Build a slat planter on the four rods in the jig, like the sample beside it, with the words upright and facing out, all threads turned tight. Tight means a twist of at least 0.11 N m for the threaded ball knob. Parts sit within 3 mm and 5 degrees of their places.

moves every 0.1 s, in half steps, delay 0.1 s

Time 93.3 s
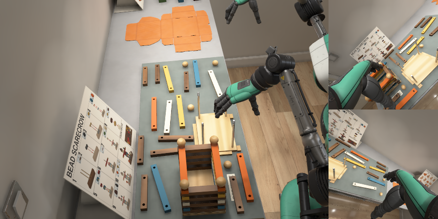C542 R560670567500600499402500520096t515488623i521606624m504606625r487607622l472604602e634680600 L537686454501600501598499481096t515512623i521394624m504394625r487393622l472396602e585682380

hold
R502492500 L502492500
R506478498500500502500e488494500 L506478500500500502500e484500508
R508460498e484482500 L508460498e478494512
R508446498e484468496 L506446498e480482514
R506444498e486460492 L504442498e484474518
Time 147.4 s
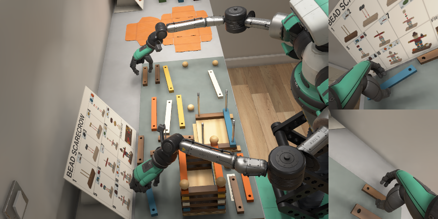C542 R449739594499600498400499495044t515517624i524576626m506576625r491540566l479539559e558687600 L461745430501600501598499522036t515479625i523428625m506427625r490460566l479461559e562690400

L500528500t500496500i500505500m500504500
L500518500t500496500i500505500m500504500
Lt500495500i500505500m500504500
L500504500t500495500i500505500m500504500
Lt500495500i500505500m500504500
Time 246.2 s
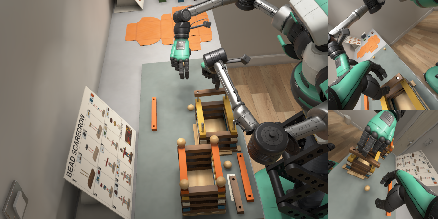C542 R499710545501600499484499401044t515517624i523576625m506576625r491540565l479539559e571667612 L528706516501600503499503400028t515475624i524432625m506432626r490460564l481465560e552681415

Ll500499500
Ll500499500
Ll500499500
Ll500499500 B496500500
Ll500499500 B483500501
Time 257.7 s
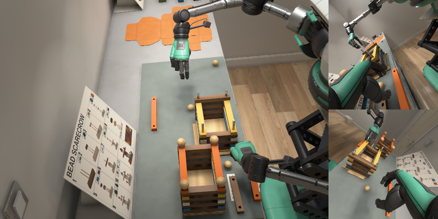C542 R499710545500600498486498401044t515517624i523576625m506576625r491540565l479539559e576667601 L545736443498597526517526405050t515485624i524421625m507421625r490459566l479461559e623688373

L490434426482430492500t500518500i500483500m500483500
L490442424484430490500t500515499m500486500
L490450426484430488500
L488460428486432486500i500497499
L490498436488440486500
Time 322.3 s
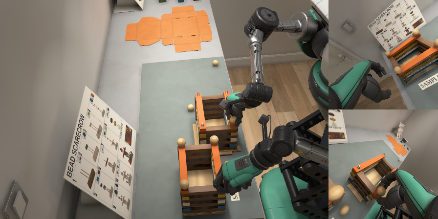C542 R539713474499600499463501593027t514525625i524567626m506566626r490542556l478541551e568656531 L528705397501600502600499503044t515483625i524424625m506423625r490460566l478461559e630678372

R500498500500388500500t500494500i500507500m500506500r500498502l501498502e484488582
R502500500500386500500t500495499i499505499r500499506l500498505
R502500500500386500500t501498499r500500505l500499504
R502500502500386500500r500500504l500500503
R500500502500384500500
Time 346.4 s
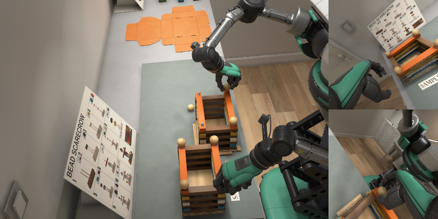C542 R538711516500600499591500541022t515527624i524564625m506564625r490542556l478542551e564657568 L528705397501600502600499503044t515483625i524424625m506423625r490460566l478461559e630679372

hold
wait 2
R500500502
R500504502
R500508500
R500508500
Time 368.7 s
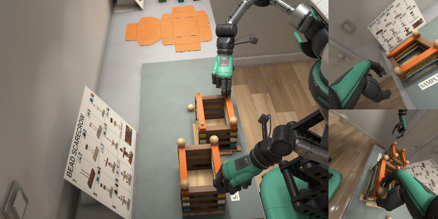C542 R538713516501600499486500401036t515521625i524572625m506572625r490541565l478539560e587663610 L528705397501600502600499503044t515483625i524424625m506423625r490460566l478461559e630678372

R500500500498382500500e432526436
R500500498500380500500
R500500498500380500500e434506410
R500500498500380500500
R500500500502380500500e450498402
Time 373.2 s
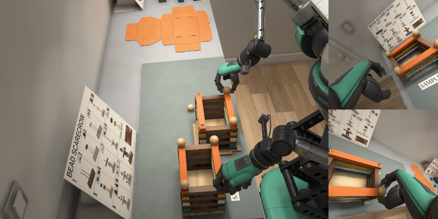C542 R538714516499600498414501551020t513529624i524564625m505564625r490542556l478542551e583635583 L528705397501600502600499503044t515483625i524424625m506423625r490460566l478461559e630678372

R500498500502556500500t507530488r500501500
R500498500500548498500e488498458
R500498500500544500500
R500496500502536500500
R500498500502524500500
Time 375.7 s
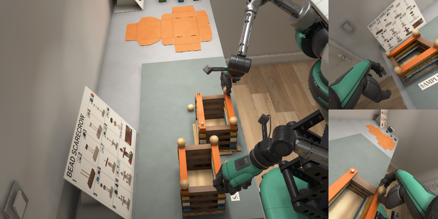C542 R538714516498600500496500600020t514529624i525564625m507564625r490543556l478542551e574637561 L528705397501600502600499503044t515483625i524424625m506423625r490460566l478461559e630678372

hold
Rt507522493i497489497m499489496
Rt502507499i499497499m500497499
R500496500t500499500i500501500m500501500
Rt500499500i500501500
R500496500t500499500i500502500m500502500
R500494500t500498500i500502500m500502500
R502486500t500494499i500506499m500506499r500499502l500499501
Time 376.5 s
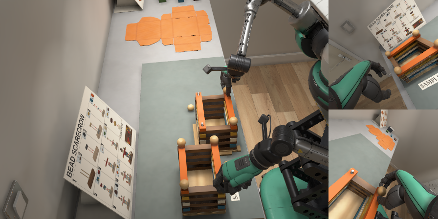C542 R538714516498600500496500600026t514526625i525566626m506567626r490543556l478542551e574637561 L528705397501600502600499503044t515483625i524424625m506423625r490460566l478461559e630678372

R500464500t501489500i499511500m500511500r500497503l500498504
R496446504500492500500t501489500i499511500m500511500r500496505l501497504
R478446512500464500500t501493500m500507500r500499506l501499505
R462460520500436500500m500502500r500500505e522484544
R454474524500424500500l500500502e522488556
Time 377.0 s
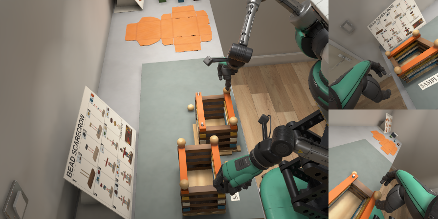C542 R535704517499600499481500598050t515514624i524579625m506579625r490540562l479539556e577634564 L528705397501600502600499503044t515483625i524424625m506423625r490460566l478461559e630678372

R454482526500424500500r500500502l500500502e520498564
R454490524500426500500r500500502e518506568
R456502524500426502500l500500502e516516572
R456522522500426502500t500501500e512526572
R456544522500426500500r500500501e506538572
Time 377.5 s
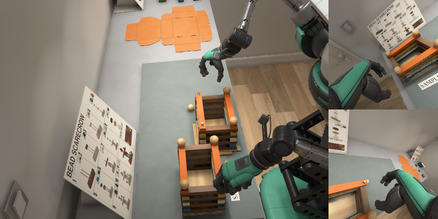C542 R523701523499600499424500565050t515514624i524579625m506579625r490540565l478539559e582634580 L528705397501600502600499503044t515483625i524424625m506423625r490460566l478461559e630679372

R454564524500426500500e502550570
R454576524498426500500e502558568
R456590524498426500500l501500500e498570564
R456598522498426502500e496584562
R456602522498426502500e492590550
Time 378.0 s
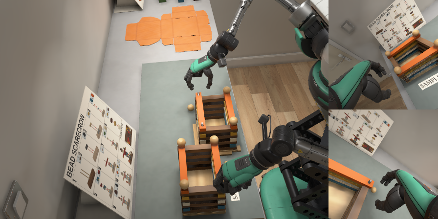C542 R511719529500600499400500506049t515515624i524579625m506579625r490540566l479539559e582647596 L528705397501600502600499503044t515483625i524424625m506423625r490460566l478461559e630679372

R458600522498430500500e492592540
R464580520500442500500
R474560516498458500500
R486530506498478502500
hold
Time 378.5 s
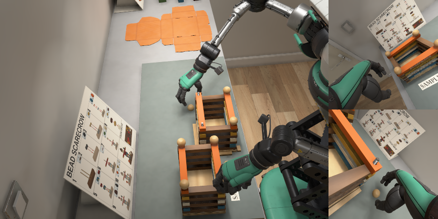C542 R502739534500600498410499457049t515515624i524579625m506579625r490540566l479539559e580665604 L528705397501600502600499503044t515483625i524424625m506423625r490460566l478461559e630679372

hold
hold
R500516500t500503500i500497500m500497500
R502530500t500505500i500495500m500495500
R502538500i500495500m500495500
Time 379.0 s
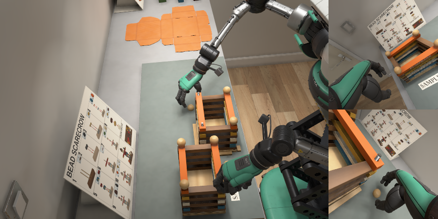C542 R502741534499600498410499456047t515516624i524578625m506578625r490540566l479539559e580666604 L528705397501600502600499503044t515483625i524424625m506423625r490460566l478461559e630679372

R500532500t500504500i500495500m500495500
R498526500t500504500i500495500m500495500
R498520500i500495500m500495500
R500510500t500504500i500495500m500495500
Rt500504500i500495500m500495500
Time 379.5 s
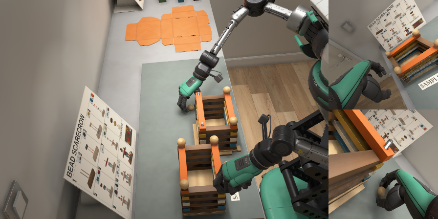C542 R502748534500600498410499456033t515522624i524570625m506569625r490540566l479539559e578670603 L528705397501600502600499503044t515483625i524424625m506423625r490460566l478461559e630679372

Rt500504500i500495500m500495500
Rt500504500i500495500m500495500
Rt500499500i500495500m500495500
Rt500503499i499499499m500499499
Rt500510498i499497499m500497498r500500498l500500499
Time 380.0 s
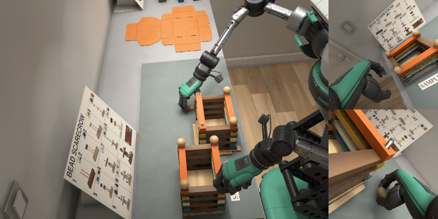C542 R502748533499600498410499456025t515523625i524563626m506563626r490540566l479539559e578670603 L528705397501600502600499503044t515483625i524424625m506423625r490460566l478461559e630679372

Rt501518496i499496498m500495497r500500497l500500497
R500494500500498500500t501517496i499493498m500493497
R502466498500492500500i499492498m499492497r500500497l501500497
R502430494500482500500r500500497e512472506
R504394490500464500500l501501498
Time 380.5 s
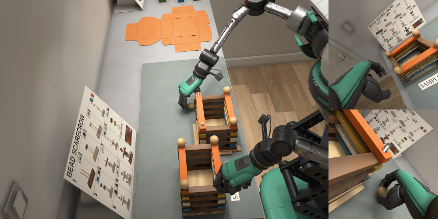C542 R502742533500600498413499451022t515527624i524564625m506564625r490540562l479539556e579668604 L528705397501600502600499503044t515483625i524424625m506423625r490460566l478461559e630678372

R508376484500448500500r500500497l500500498
R510370482500436500500
R510374480500432500500r500500497l500500498
R510402478500426498500
R512434476500422498500e468504466
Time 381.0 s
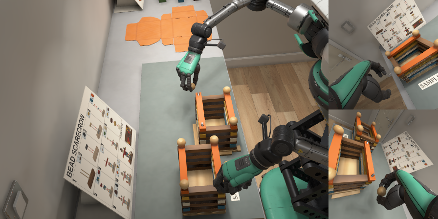C542 R504714529499600498444498417022t515527624i524564625m506564625r491540559l479540553e581665605 L528705397501600502600499503044t515483625i524424625m506423625r490460566l478461559e630678372

R510462476500422498500r499501499l500501499e462508456
R510474476498422500500e456512448
R510486476498422500500e454514440
R512494476500422500500r500501499l500501499e458512434
R512498476500422500500e458506424
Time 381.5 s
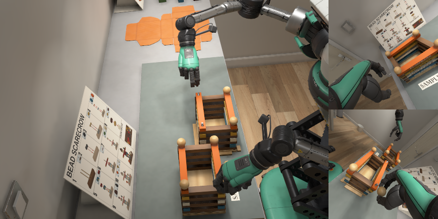C542 R508706522501600498516498401022t515527624i524564625m506563625r490541557l478541552e569668591 L528705397501600502600499503044t515483625i524424625m506423625r490460566l478461559e630679372

R512498476500422500500
R512500476502422500500i499492498r500502499
R510500476502426500500
R508510482502442500500
R506518488500460500500
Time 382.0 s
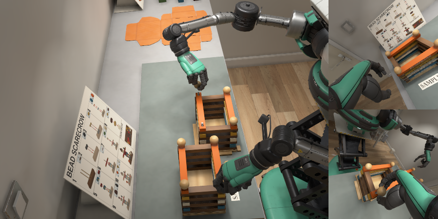C542 R510706517501600499569498428022t515527624i524564625m506563625r490543556l478542551e562669573 L528705397501600502600499503044t515483625i524424625m506423625r490460566l478461559e630678372

R504516496500480500500
hold
hold
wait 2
R498504502
R498508504
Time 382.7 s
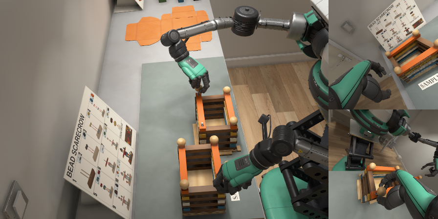C542 R511708516501600499578499437022t515527624i524564625m506563625r490543556l478542551e561671566 L528705397501600502600499503044t515483625i524424625m506423625r490460566l478461559e630678372

R498508504
R500506502
R500506500
hold
R500504500t500515496i498491497m501494498
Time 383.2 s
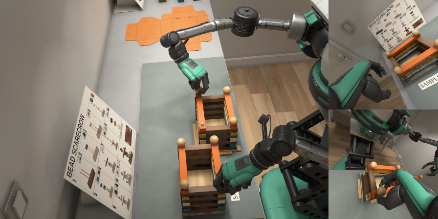C542 R510710516501600499577499437022t515527624i524564625m506563625r490543556l478542551e561672567 L528705397501600502600499503044t515483625i524424625m506423625r490460566l478461559e630678372

hold
R500502500
hold
hold
R502502500
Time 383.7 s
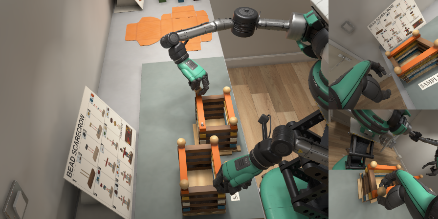C542 R510711516501600499577499437022t514527624i524563625m507564625r490543556l478542551e561672566 L528705397501600502600499503044t515483625i524424625m506423625r490460566l478461559e630678372

R500504500
R500508500
R500508500
R500508502t502515496
R500504500
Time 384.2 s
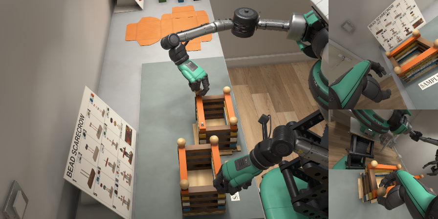C542 R510712516501600499577499437022t514527624i524563625m507564625r490543556l478542551e560673567 L528705397501600502600499503044t515483625i524424625m506423625r490460566l478461559e630678372

R500504502
hold
R500500502
hold
Rt503515496m499492497
R500500500500514500500e504492518
R500500502500540500500
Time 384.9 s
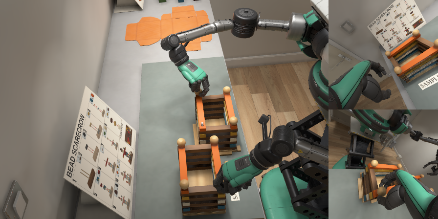C542 R510713516501600499577499436022t514527624i524563625m506564625r490543556l478542551e560673567 L528705397501600502600499503044t515483625i524424625m506423625r490460566l478461559e630678372

R500500502500572500500i498492498m500494498
R500500502500600500500e540492614
R500500502500618502500
R502500502500624502500t502514496e562470608
R502502502498618500500
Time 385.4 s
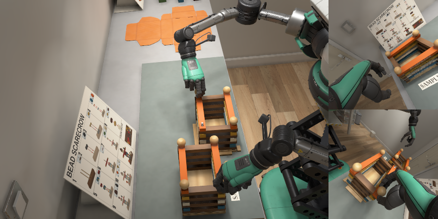C542 R510713516500600500512499401022t515527624i523564626m506564625r490543556l478542551e567670588 L528705397501600502600499503044t515483625i524424625m506423625r490460566l478461559e630678372

R502500500496608500500e552448554 Le500500502
R502500500498600502500e544430526
R502500500500594502500
R502500500500590500500
R502500500500590500500
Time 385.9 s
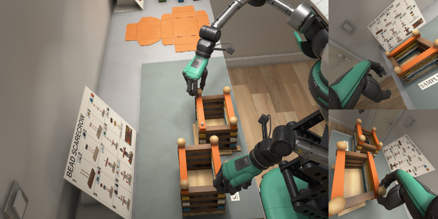C542 R510713516500600498430498429022t515527624i523564626m506564625r490543556l478542551e579657600 L528705397501600502600499503044t515483625i524424625m506423625r490460566l478461559e630679372

R502502498500592500500e496462468
R502500498500596500500e478490464
R500500498502606500500
R500500498502616500500
R500500498502622502500e464470392
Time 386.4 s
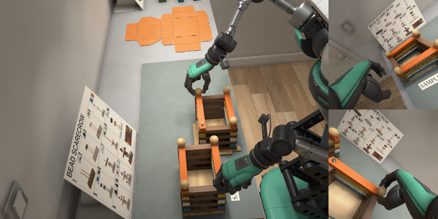C542 R510713516500600498400500506022t515527624i523564626m506564625r490543556l478542551e578648591 L528705398501600502600499503044t515483625i524424625m506423625r490460566l478461559e630678372

R500500498502624502500
R500500498502624500500e464500382
R500500498502624498500
R500500498502624498500e470530394
R500500498502624500500e474538398
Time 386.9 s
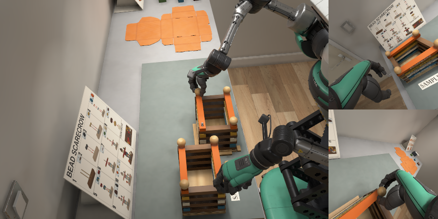C542 R510713516499600499458500591022t515527624i523564626m506564625r490543556l478542551e569646565 L528705397501600502600499503044t515483625i524424625m506423625r490460566l478461559e630679372

R500500498502616500500
R500500498500602500500e484546432
R500500498500570500500
R500500498500534500500
hold
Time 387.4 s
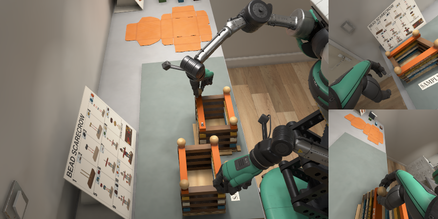C542 R510713516499600500538500592022t514527624i523564626m506564625r490543556l478542551e565655546 L528705397501600502600499503044t515483625i524424625m506423625r490460566l478461559e630678372

hold
hold
Rt503513497i499492497
R500500498500496500500t501506499i500496499m500497499
R500498500500490500500t499500500i499500500m500501500
R500498500500474500500t500499500i500501500
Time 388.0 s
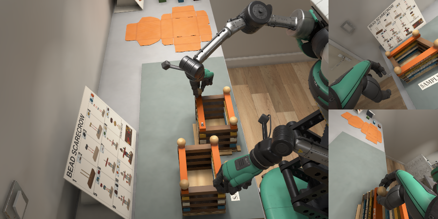C542 R510713516499600500538500593023t515527624i524564626m506564625r490543556l478542551e564656545 L528705397501600502600499503044t515483625i524424625m506423625r490460566l478461559e630678372

R500498500498454500500t500498500i500501500m500502500
R500498500498422500500t500498500i500502500m500502500
R500496500498394500500t500497500i500503500m500503500e522448568
R500498502500380500500t500496500i500507500m500507500r500499502l500499501
R502498502500378500500t500497500m500505499r500498506l500498505e530460592
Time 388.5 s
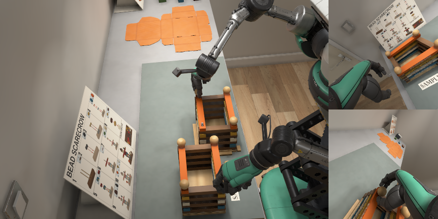C542 R510713516499600499476501597030t515523624i523568626m506568626r490543556l478542551e567649555 L528705397501600502600499503044t515483625i524424625m506423625r490460566l478461559e630678372

R502500500500378500500i500503499r500498504l500499504
R502500500500378500500r500497504l500499503e534488606
R502500500498378500500r500498503l501498503
R502498500498380500500r500499503e536522610
R502500502500384500500r500500502l501499503
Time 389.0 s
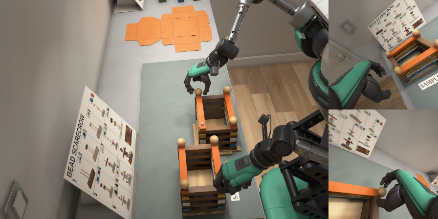C542 R510713516499600498403500525036t515521624i524572625m506573625r490539563l478539557e575644580 L528705397501600502600499503044t515483625i524424625m506423625r490460566l478461559e630678372

R500500502500388500500r500500502
R498502502498394500500e516552564
R498502502498404500500r500501501l500501501
R498500500498408500500r500501501e494564530
R498500500498408498500e476594516 Le498500500
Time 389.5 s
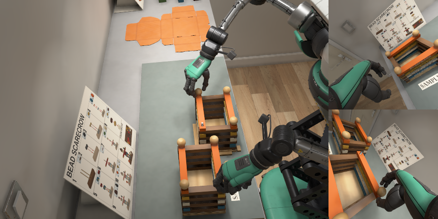C542 R510712516499600499422499438036t515521624i524572625m506573625r490540565l479539559e580655599 L528705397501600502600499503044t515483625i524424625m506423625r490460566l478461559e630678372

R498502502500404498500
R500504504500396498500
R500500500500386500500
R500500500500378500500
R500500498500376500500
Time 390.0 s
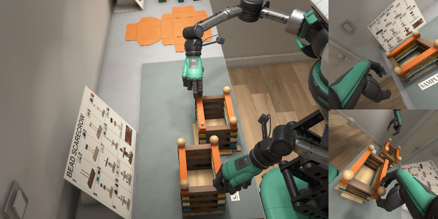C542 R510713516500600499501499400036t515521624i524572625m506573625r490540566l479539559e572672596 L528705397501600502600499503044t515483625i524424625m506423625r490460566l478461559e630678372

R500500498500386498500
R502502498500400498500e460496384
R502500500502430500500
R502498500502466500500
hold
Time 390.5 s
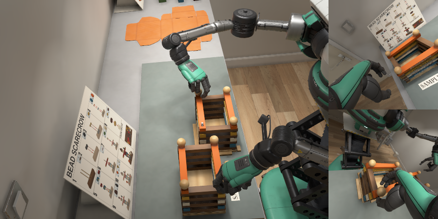C542 R510713516501600498575499433036t515521624i524572625m506573625r490540566l479539559e561675569 L528705397501600502600499503044t515483625i524424625m506423625r490460566l478461559e630678372

hold
hold
hold
R500500500502502500500t500503500i500498500m500498500
R500500500502504500500t500504500i500497500m500496500
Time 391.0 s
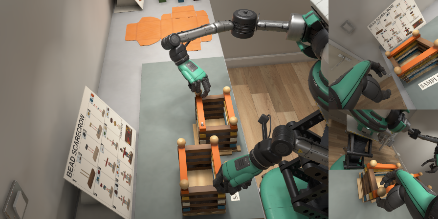C542 R510713516501600499575499433036t515521624i524572625m506573625r490540566l479539559e561675569 L528705397501600502600499503044t515483625i524424625m506423625r490460566l478461559e630678372

R500500500500506502500t500504500
R500498500500508502500t500504500i500497500m500496500
R500498500500510500500t500503500i500497500m500496500
R500498500500518500500t500499500m500496500
R502500500500538500500i500497500m500496500
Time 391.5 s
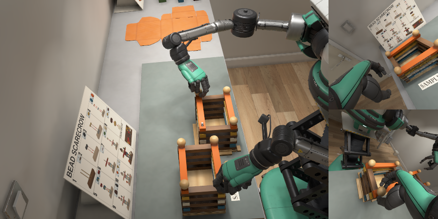C542 R510713516500600500568500427026t515525624i524567625m506566625r490540566l479539559e561675572 L528705397501600502600499503044t515483625i524424625m506423625r490460566l478461559e630679372

R502500502500562500500i500497500m500496500e524500576
R500500504498590500500i500497500m500496500
R500498504498608500500i500497500m500501500e550490608
R500498502498618500500t501503500i499500500m500499499
R500498502500618502500t501508498i499498499m500496498r500500498l500500499
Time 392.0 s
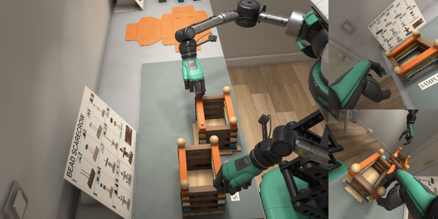C542 R510713516501600500508500400026t515524624i524565625m506565626r490540566l479539559e567674589 L528705397501600502600499503044t515483625i524424625m506423625r490460566l478461559e630679372

R500498500498612502500t501513497i499495498m500492497r500500497l501500497e550448556
R502498500498602502500t501513497i499493498
R502498500498596502500m500493498r500500497l501501497
R502498500500596500500r500500497l501500497e514446494
R500498500500598500500m500492497
